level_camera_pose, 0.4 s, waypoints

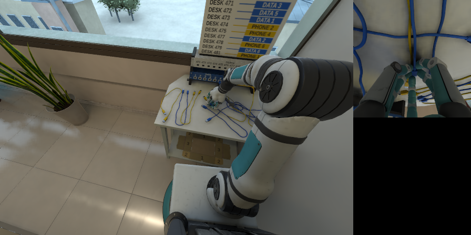R 241 598 548, -15 97 18, -96 -18 22, 17, tips 0 -10 146, 21 -5 145, 12 14 147, -13 18 144, -7 -1 147. Base. Camera 616, 0 81 59, 100 0 0
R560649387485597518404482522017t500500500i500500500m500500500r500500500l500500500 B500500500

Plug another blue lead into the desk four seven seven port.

R560642387486597517404482522002t500515491i482504490m483479484r511485491l524506482
